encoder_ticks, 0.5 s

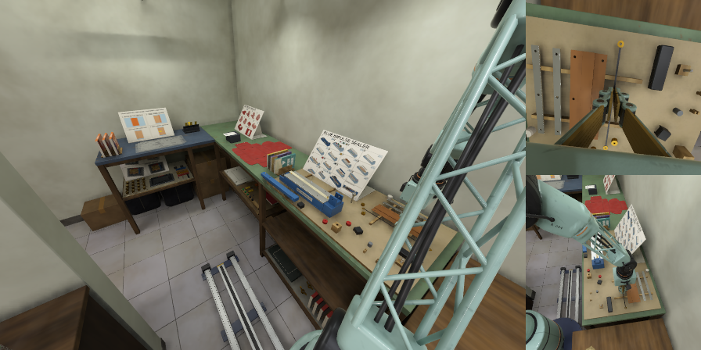R joints 76 31 118 0 31 -76, 187 -634 41, 0 0 -100, 0 100 0, 2. Torso joints 46. Base. Camera 56 162 648, 72 -45 -53, -53 -85 0
2914,2399,3390,2050,2404,1180,2,46,0,0,2048

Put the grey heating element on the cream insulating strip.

2895,2356,3372,2050,2465,1200,0,46,0,0,2048
